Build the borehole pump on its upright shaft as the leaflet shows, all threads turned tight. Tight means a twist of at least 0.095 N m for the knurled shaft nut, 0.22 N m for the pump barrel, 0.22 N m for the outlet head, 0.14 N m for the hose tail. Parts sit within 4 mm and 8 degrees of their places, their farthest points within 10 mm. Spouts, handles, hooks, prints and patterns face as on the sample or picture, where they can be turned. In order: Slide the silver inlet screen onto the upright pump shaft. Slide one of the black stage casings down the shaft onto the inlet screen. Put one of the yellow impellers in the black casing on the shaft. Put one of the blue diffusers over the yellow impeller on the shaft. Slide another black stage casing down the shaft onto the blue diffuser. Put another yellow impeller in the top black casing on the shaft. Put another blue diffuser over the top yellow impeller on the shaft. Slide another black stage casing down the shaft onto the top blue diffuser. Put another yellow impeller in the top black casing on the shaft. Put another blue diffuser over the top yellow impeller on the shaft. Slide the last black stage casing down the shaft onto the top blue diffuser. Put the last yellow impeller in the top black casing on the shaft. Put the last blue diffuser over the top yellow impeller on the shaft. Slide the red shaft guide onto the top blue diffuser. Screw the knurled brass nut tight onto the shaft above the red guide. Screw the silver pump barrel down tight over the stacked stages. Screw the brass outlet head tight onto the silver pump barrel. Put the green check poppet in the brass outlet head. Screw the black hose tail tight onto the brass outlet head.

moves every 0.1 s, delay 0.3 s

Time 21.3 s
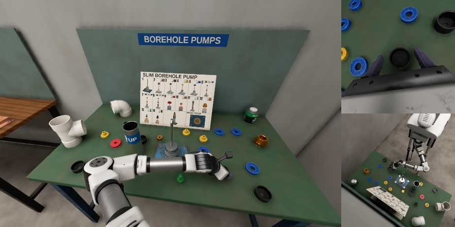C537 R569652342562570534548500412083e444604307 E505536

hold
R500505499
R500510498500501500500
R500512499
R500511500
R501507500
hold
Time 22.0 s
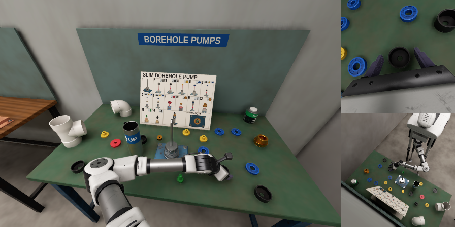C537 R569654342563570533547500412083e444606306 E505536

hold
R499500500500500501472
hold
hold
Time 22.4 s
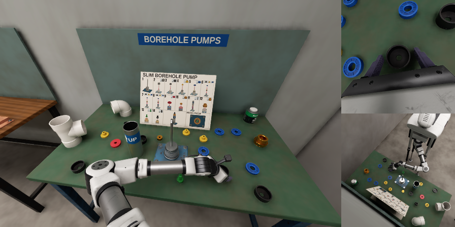C537 R569657342563570533547500412083e444608306 E505536

hold
hold
hold
hold
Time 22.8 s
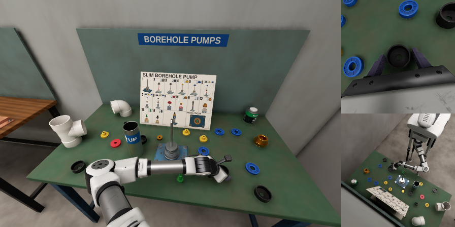C537 R569657342562571533547500412063e444607306 E505536

hold
R500493500
R499485501
R493474503500498500500
R486465505500497500500e489475497
R478459509501495500500e483468492
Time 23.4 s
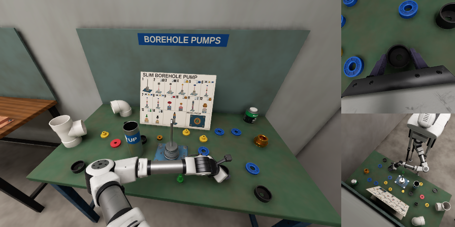C537 R569654342562571533547500412063e444605307 E505536

R471458512500494499500
R468459514500493499500
R468459514500493500500
R468459514500493500500
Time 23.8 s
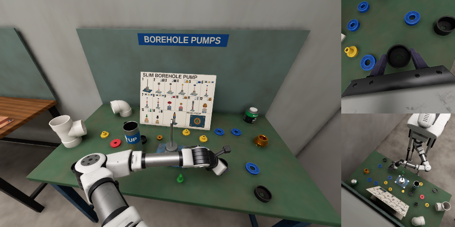C537 R560637345560571538553500415063e437593303 E505536

R468459514500493500500
R468459514500493500500
R468459514500493500500
R468459514500494500500
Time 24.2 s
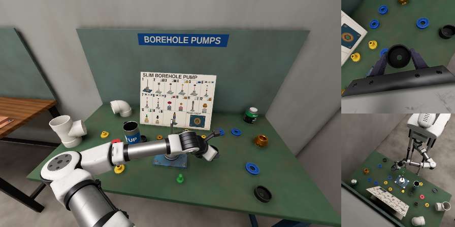C537 R546619351556571544562500422063e429581293 E505536

R468459513500494500500
R468459513500493500500
R468460514500493500500
R466463515500493500500
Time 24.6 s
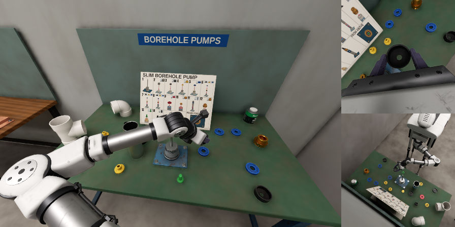C537 R533604356552571548568500427063e424572284 E505536

R464468516501493500500
R461482516501494500500
R462497516500495500500
R472505513500496500500
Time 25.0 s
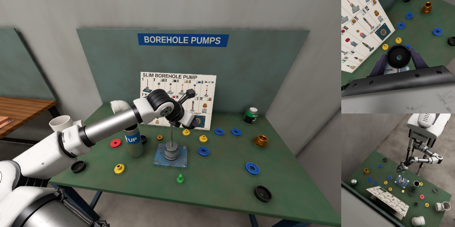C537 R517585363546571554577500436063e422566276 E505536

R483506508
R493504503
R497502501
hold
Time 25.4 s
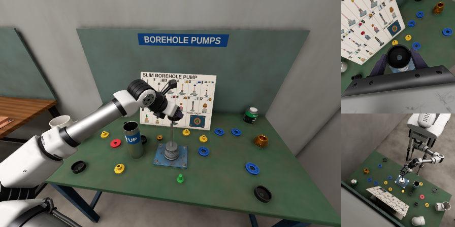C537 R505585367543570557580500440063e420569271 E505536

hold
hold
hold
hold
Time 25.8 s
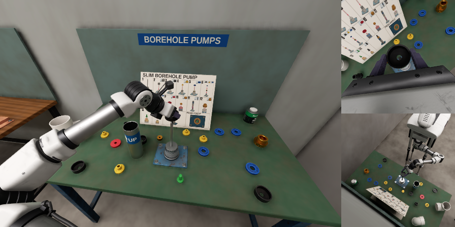C537 R503586368542570557580500440063e419570271 E505536

R500504500
R500509501
R500514501
R500516500
R500517500
R500518500
R500521500
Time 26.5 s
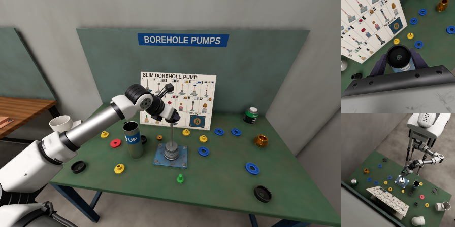C537 R503591368543570557580500440063e419572271 E505536

R500526500
R500530500
R500531500
R500532500
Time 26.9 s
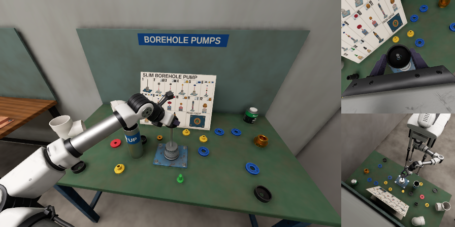C537 R503599368543570557580500440063e418577270 E505536

R500532500
R500532500
R500531500e500514497
R500532499e501513498
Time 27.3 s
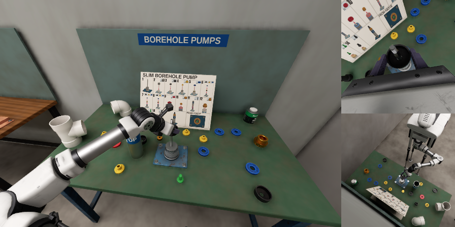C537 R504615368543570557580500440063e418585269 E505536

R500531499
R500527500
R500521500
R500515500
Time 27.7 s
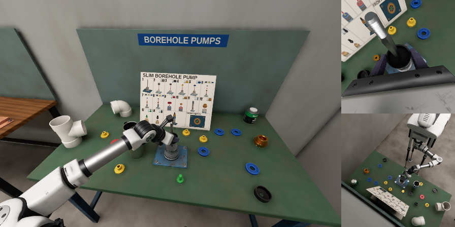C537 R504627368543570557580500440063e418591268 E505536

R499509500
R500505500
hold
hold
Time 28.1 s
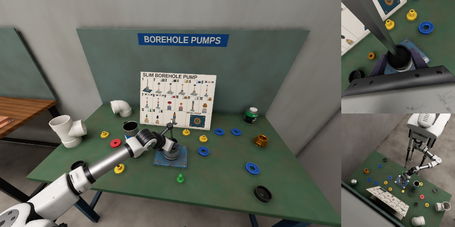C537 R504635368543570557580500440063e419595267 E505536

R500501500500499500518
hold
hold
hold
